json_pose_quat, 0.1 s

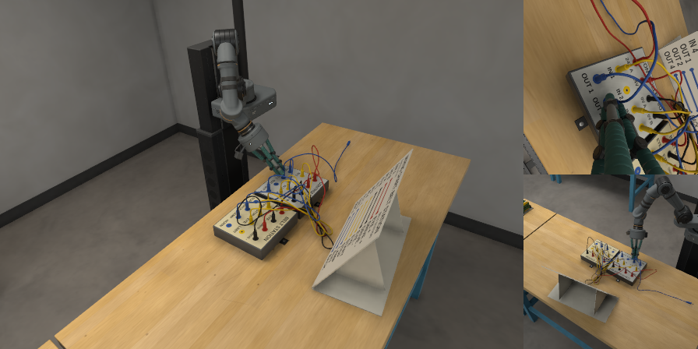R 491 -285 77, 52 25 -82, 74 35 57, 14. Base. Camera 1163 -1201 832, -53 64 -56, 79 61 -5
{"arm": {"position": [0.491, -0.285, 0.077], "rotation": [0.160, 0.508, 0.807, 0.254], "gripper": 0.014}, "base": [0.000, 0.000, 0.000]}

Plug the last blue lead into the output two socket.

{"arm": {"position": [0.491, -0.285, 0.068], "gripper": 0.000}}
